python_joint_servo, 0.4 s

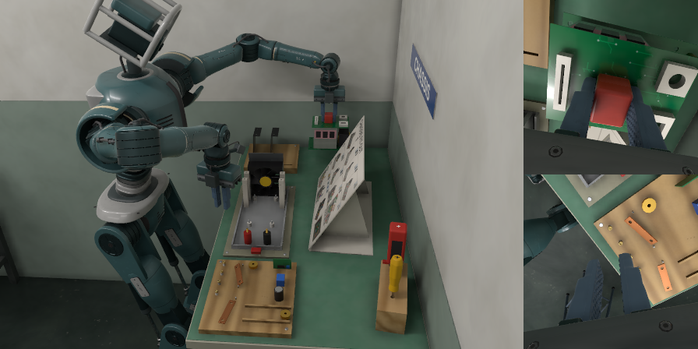R joints 122 45 -122 135 -81 69 6, 313 -161 209, 1 0 -100, 97 -24 1, 18. L joints 102 59 -114 66 -78 81 -79, 520 482 185, 0 -1 -100, 99 12 0, 30. Torso joints 451. Base. Camera 731 -1267 995, -23 83 -51, 97 24 -4
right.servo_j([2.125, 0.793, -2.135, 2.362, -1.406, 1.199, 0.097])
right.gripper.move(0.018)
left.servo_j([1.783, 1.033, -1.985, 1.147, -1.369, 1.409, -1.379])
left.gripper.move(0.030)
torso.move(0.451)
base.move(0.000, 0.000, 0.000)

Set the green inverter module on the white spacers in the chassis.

right.servo_j([2.124, 0.796, -2.138, 2.366, -1.412, 1.197, 0.099])
left.servo_j([1.989, 1.047, -1.949, 1.243, -1.366, 1.621, -1.291])
left.gripper.move(0.000)
torso.move(0.452)
